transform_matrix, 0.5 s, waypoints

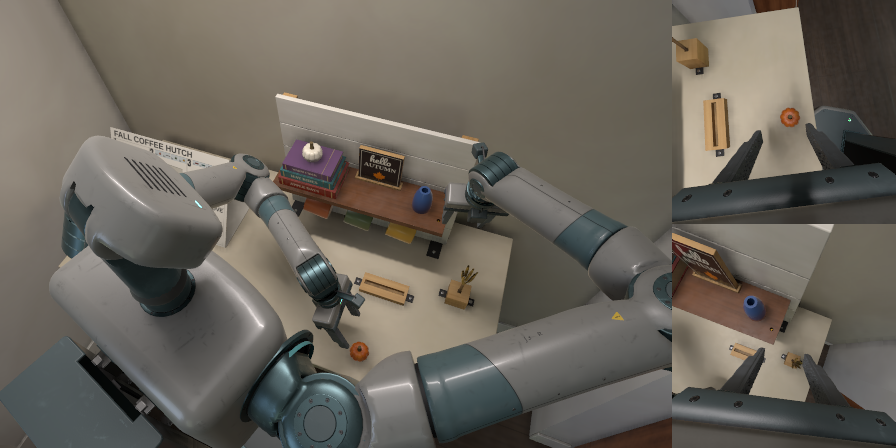R 633 -182 362, 27 15 -95, 50 -86 0, 70. L 332 -78 125, 9 -28 -96, -95 -32 0, 80. Base. Camera 9 -317 1200, 43 36 -83, 62 -79 -2
right matrix: 0.821 0.505 0.265 0.633 0.482 -0.863 0.151 -0.182 0.305 0.004 -0.952 0.362; gripper: 0.070
left matrix: 0.307 -0.947 0.094 0.332 -0.906 -0.321 -0.276 -0.078 0.292 0.000 -0.956 0.125; gripper: 0.080
base: 0.000 0.000 0.000

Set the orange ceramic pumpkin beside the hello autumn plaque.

right matrix: 0.821 0.505 0.265 0.633 0.482 -0.863 0.150 -0.182 0.305 0.004 -0.952 0.362
left matrix: 0.283 -0.955 0.093 0.327 -0.908 -0.297 -0.294 -0.107 0.309 -0.001 -0.951 0.052
